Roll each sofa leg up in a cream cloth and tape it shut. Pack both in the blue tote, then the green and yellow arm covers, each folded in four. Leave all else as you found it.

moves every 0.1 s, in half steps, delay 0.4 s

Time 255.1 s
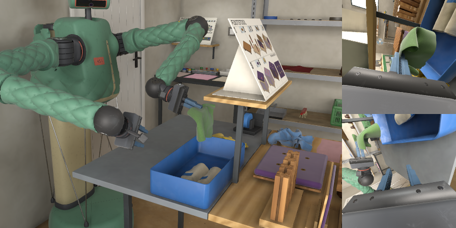C516 R477601520540553575475585453040e339545524 L533588565585528455476596513003e531512693

L536556482514500526500
L524550488516500528500
L510546494516502530500
L502540502514502528500
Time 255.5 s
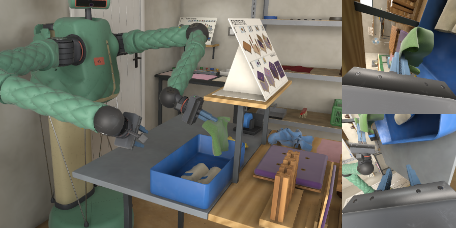C516 R477601520540553575475585453040e339545524 L546599557583535456469594517003e532520691

L494536506514500526500
L490532508514500524500
L492518506508500516500
hold
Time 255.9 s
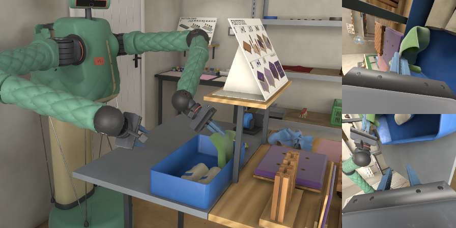C516 R477601520540553575475585453040e338545524 L553611554573556461451583527003e533528690

hold
hold
hold
hold
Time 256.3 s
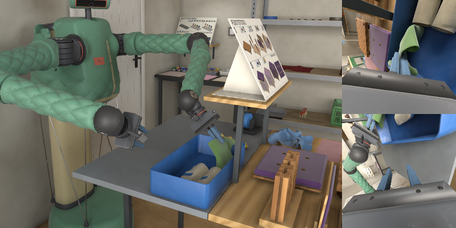C516 R477601520540553575475585453040e338545524 L552618554563570466439572534003e533532691

L500496504
hold
hold
hold
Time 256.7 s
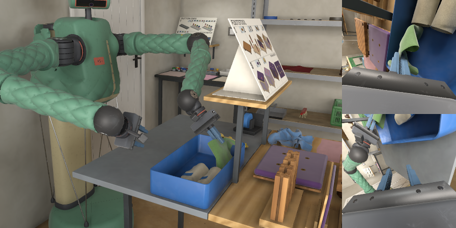C516 R477601520540553575475585453040e338545524 L552618554562571466438571534003e533532691

L490506508506500510500
L482518512512500520500
L476526514516500526500
L474526516516500528500
L470524520516500528500
L468526522516500530500
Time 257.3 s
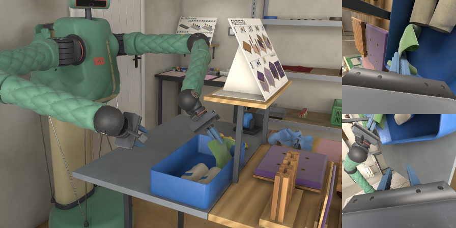C516 R477601520540553575475585453040e338545524 L550620555559575468435567536003e534532691

L466524522516500530500
L468524522516500528500
L468522520514500526500
L470520518514500526500
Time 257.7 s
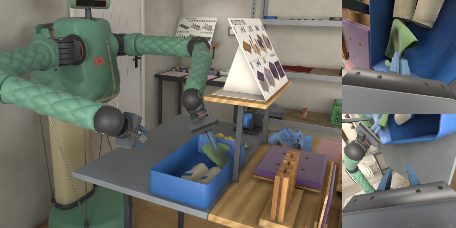C516 R477601520540553575475585453040e338545524 L544626558542588478423547542003e534537691

L474518516514500524500
L478516516512498520500
L484510512508498514500
L488508510506500510500
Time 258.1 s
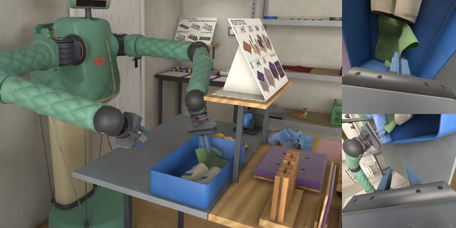C516 R477601520540553575475585453040e338545524 L538632562523597488415526546003e534543692

hold
L498498504500500502500
hold
hold
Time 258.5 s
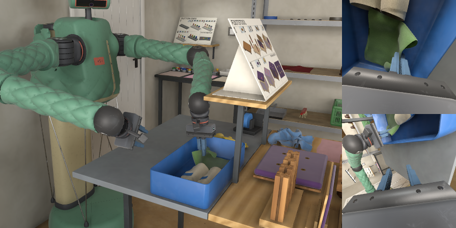C516 R477601520540553575475585453040e338545524 L534636564509599495412510547003e534548691

hold
L492498506502500502500
L488498508
L486500510502500504500
L488498510502500504513
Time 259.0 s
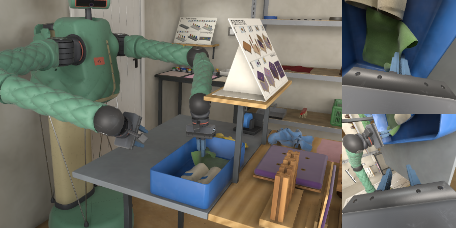C516 R477601520540553575475585453040e338545524 L533636565508600496412509547003e534549691

hold
L498494502500500502516
L498494502
L498492504500500500500
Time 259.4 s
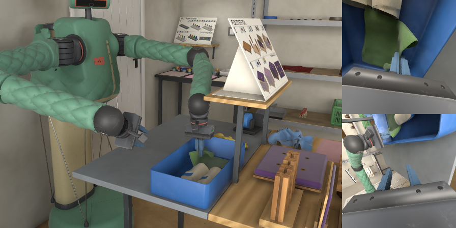C516 R477601520540553575475585453040e338545524 L531637566506600497412506547003e534550691

L496480504498500498500
L494468506498500496500
L494460508498500496500
L492458508498500496500e494480488
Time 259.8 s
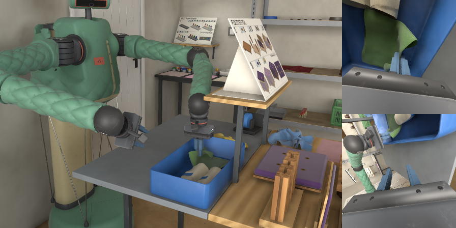C516 R477601520540553575475585453040e338545524 L530636566505600498412505547003e534550691

L492456506496500492500
L492452504494500488500
L494448504490500484500
L494442504488500480500
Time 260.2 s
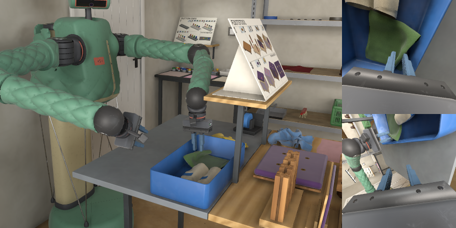C516 R477601520540553575475585453040e338545524 L529630567507600496412508547019e535546693

L490438510486500476500
L486444512488500478500
L490464508492500486500
hold
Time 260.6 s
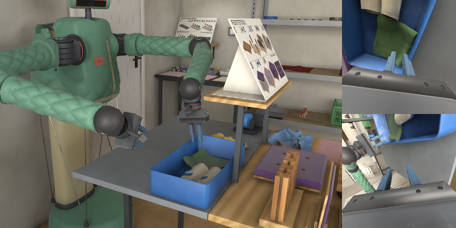C516 R477601520540553575475585453040e338545524 L528620567518598490414520547019e536537695

L500498502
hold
hold
R498496504
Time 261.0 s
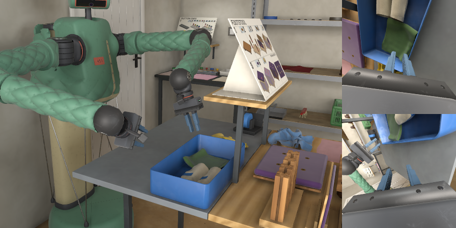C516 R477601520540553575475585453040e338545524 L526611568531594484418535545019e537527698

Re520500496 L498496504e492506484
Re522494496 Le492504482
Re524486496 Le492502480
Re526482496 Le492502480
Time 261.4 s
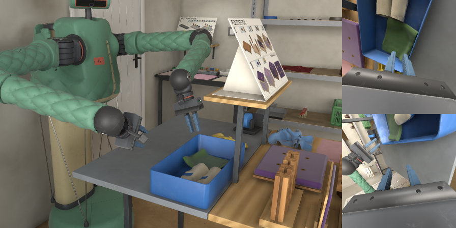C516 R477601520540553575475585453040e339545524 L526611568530594484417534545019e537527698

Re528480496 Le492500482
Re528478496 Le492500482
Re528476496 L498498502e492498480
Re530476496 Le490496480
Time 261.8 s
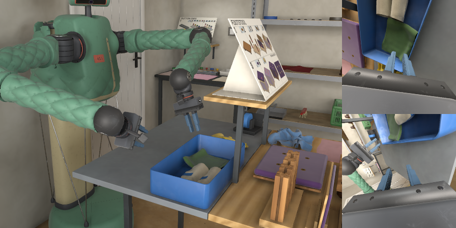C516 R477601520540553575475585453040e339543524 L526611568530594484417534545019e537525697

Re530476496 Le490496482
Re530478496 Le490498482
Re530480496 L500496504e490500482
Re530482496 Le492498482
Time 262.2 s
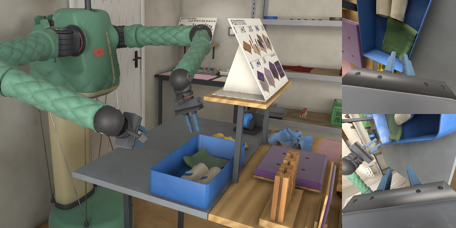C516 R477601520540553575475585453040e340537524 L526611568530594484417534545019e537521696

Re526488498 Le492502482
hold
R498496504e526496496 Le492508484
Re526500496 Le492510484
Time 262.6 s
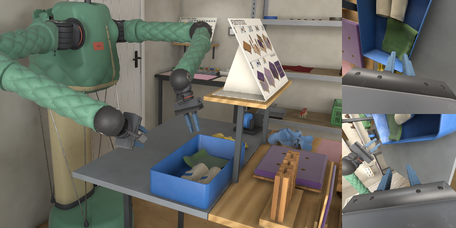C516 R477601520540553575475585453040e343530523 L526611568530594484417534545019e536518695

L500492502
hold
hold
R498494516496496500503 L498494514500500502504
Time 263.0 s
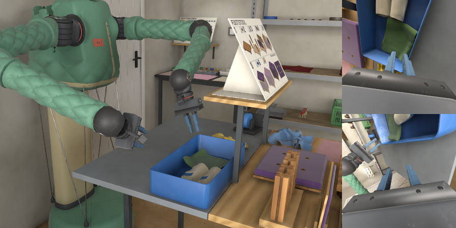C516 R477602520540553575475585453040e344527523 L526611568530594484417534545019e536516694

R496496528492490498505 L496494524502500502507
R496496536488484498500 L496494532502500502500
R495498540488482498500 L496496536502500504505
R497500544486482498500 L498496538502500504500
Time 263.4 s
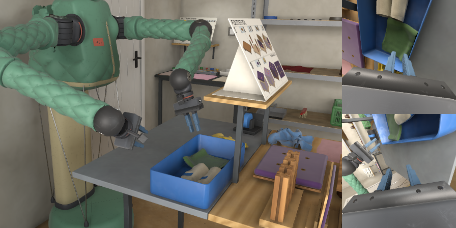C516 R477602520539553575475585453040e344526523 L526611568530594484417534545019e536515694

R497502544486482498503 L497496540502500504503
R497502546484480498500 L495498542502500504500
R497504552482478496500 L495498544502500504503
R499504554482476496500 L497500548504500506500
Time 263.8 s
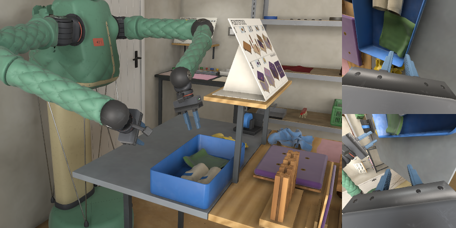C516 R476602528532559574483581443045e344526523 L525610575528595485417532545030e539514699

R501506554482474496505e540494495 L497500550504500506504
R505508554482474498500e544494495 L499504552502500506500
R507510556480474498500 L499504552502500506503
R507512560478474496500 L499506554504500506500
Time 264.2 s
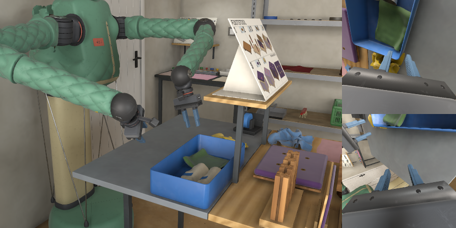C516 R476603536524566571493574433048e345525523 L525611582526596486416529546036e542514706

R509512556478474496504 L499508554504500506503
R511514556480472496500 L499512554504500506500
R515516558478470496500 L501514554504500506503
R515516556478472496500 L501514552504500506500
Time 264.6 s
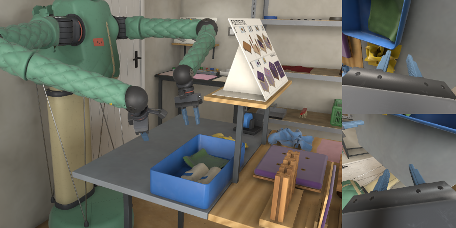C516 R477606549511577563511562423053e350524522 L525612595521597488415524546043e546514715

R517516554478472496504e564496499 L505516552504500506504e512510528
R519518552478472496500 L503518552502500506500
R519518554478472496500 L505518552502500506503
R521520552480472498500 L505522552504500506500
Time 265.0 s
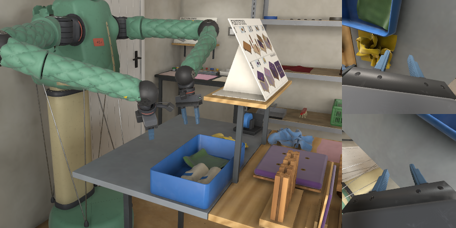C516 R480610561501586551530549418057e357524522 L525615606516598491414518547049e549516724

R523518550480472498505 L505522548504500506503
R523520546480474496500 L505524544504498506500
R521518544480474496500e572500509 L505524542504500506504
R521518542480474496500e574498511 L505522542502500504500
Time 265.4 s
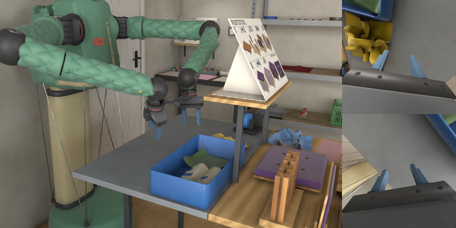C516 R484615573495593537549534420061e369523522 L526620617512599493413514547056e552517733

R523516542480476496503e578502515 L507522542502500504503
R525518542482478496500 L508524538502500506500
R526518538482478496503 L508524536504500506503
R522518534484478496500 L506524532
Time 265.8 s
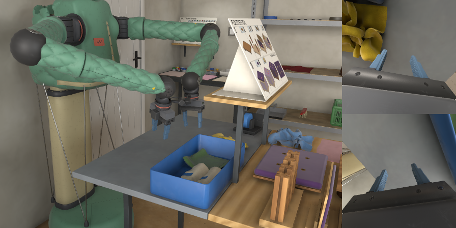C516 R489619581491597523564523426066e383523523 L527625625508600496412509547063e553520740

R522514530484480498500 L506522530502500504504
R522512530484482498500 L506520528502500504500
R520512528486484496504 L508518526502500504503
R516512524488484498500e552504519 L504516522
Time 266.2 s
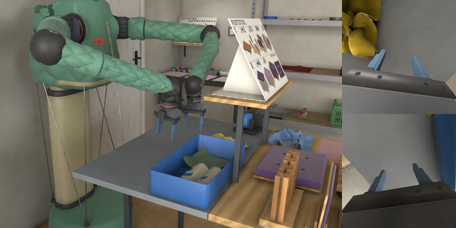C516 R495624590492599506578510438072e397523526 L529631634504600498412504548069e554523747

R514508522490486498500e546502517 L504514520500500502500
R510502514e532502512 L502506514
R502500506498498500500
hold
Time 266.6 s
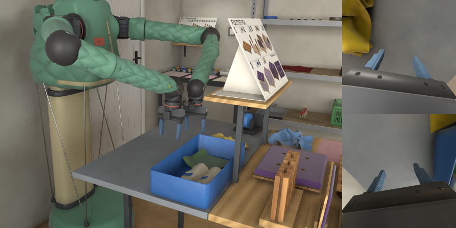C516 R500628596494600495585502448076e408524530 L531637639501600500412501548076e554526751

hold
L498498502
hold
R498496502
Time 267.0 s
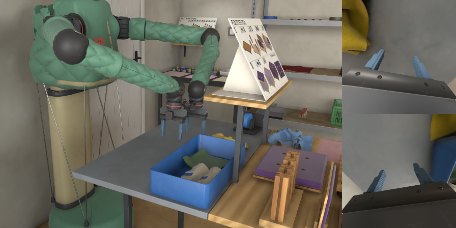C516 R502629598495599491588500452076e413523532 L532638641500600499412500548076e555527753

R496496502 L500498502
hold
L498498502
L498498502
hold
L502500502
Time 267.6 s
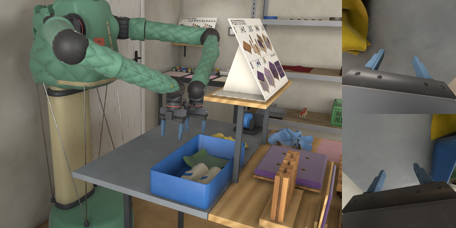C516 R502629598495599491588500452076e413523531 L531638641500600500412500548076e555527753

L508504500502500502500
L514508496
L520508494
L524508492
L524506488500500502500
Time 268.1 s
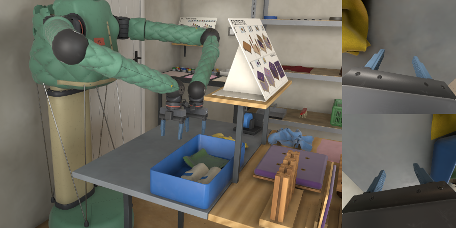C516 R501629598495599491588500452076e413523531 L532639641500600500412500548076e555528753

L522504486
L520500484500500502500e496508474
L518498484
L516498486
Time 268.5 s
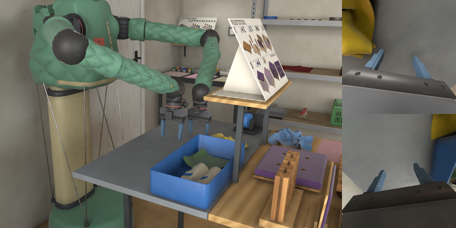C516 R501629598495599491588500452076e413523531 L536641639499600501412499548076e554529751

L512498492502500500500
L504500498
L500504502
L498506502
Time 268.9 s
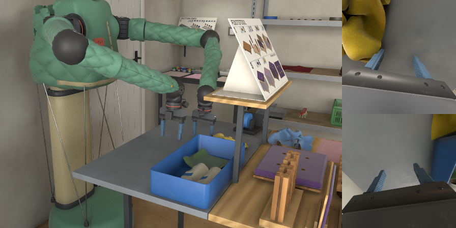C516 R501629598495599491588500452076e413523531 L541642635497600501412497548076e554530748

L500506502
L500504502
L498502502
L498502502
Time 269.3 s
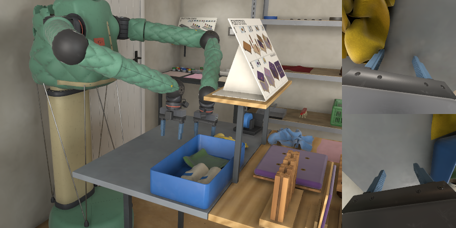C516 R501629598495599491588500452076e413523531 L542643634497600502412496548076e554531746

hold
hold
L498500508500504502500
L496500516500510502500
L496502522500514502500
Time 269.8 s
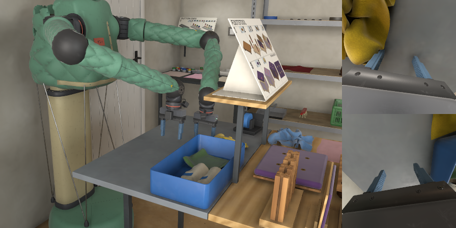C516 R501629598495599491588500452076e413523531 L542644634498600502412497548076e553531746

L496502526500516500500
L496502528500516500500
L496500528502516502500
L496500526502514502500
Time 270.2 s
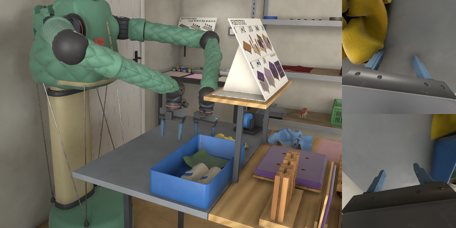C516 R501629598495599491588500452076e413523531 L542644636497600502414497552076e554531747

L498502520500512502500
L498502514
hold
L498502504502500500500
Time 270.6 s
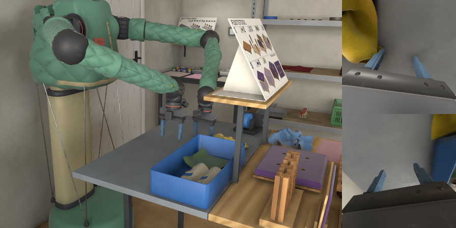C516 R501629598495599491588500452076e413523531 L542644640498600502421497561076e554530751

hold
R500498504 L498500506
R508502510 L498500510502504502500
R518506518 L500502514502508502500
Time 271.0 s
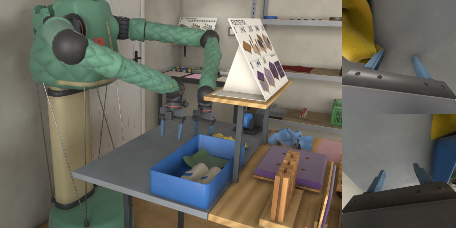C516 R501629598495599491588500452076e413523531 L541644642498600501424497565076e554530753

R526510524500500502500 L500502518500510502500
R530512526 L500502522500510500500
R536514524498500502500 L500502524502512500500
R542516519 L500500526502514502500
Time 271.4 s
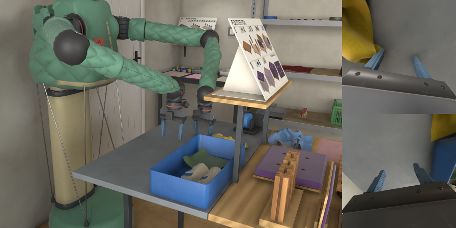C516 R503630599495599491588500452076e414524532 L541644643498600502425497566076e554530754

R544516513 L500500526502514502500
R546516507500500502500e550516529 L500502526502514500500
R548514499e552512531 L500502526502514500500
R546514493498500502500e542516527 L502502526502514502500
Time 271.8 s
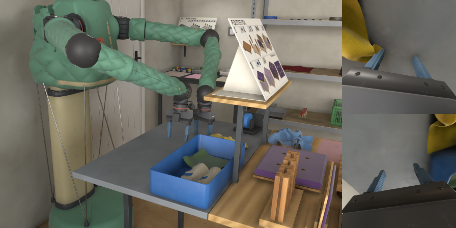C516 R510633604493599490588501452076e423526536 L542644647498600502431497572076e555529756

R542512489e536522524 L500502524502514502500
R538510486e532520522 L498502524502512502500
R530508484500500500500e526516518 L498502520502510500500
R522508486 L498502516502508500500
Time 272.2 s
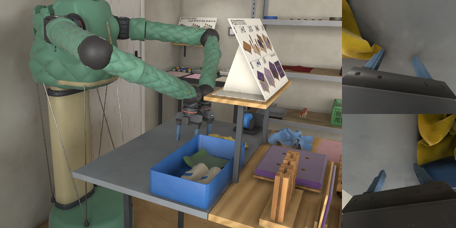C516 R520638604492599490588503452076e432528541 L542644651499600502439497579076e555528760

R512506492 L498500512
R504504498 L498500508502502502500
R498506502
R498508502
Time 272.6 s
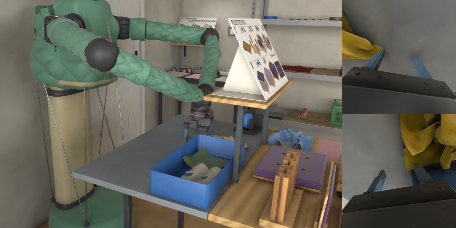C516 R528640601490599490588504452076e437531544 L542644655499600502446498584076e555527764

R498508500
R498504500
R498500500
hold
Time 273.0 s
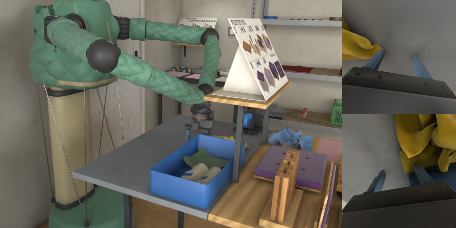C516 R529642601491599490588504452076e438532545 L542644656498600502447497585076e555527765

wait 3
R498498500
hold
R498498500
hold
hold
R488498506 L494502510
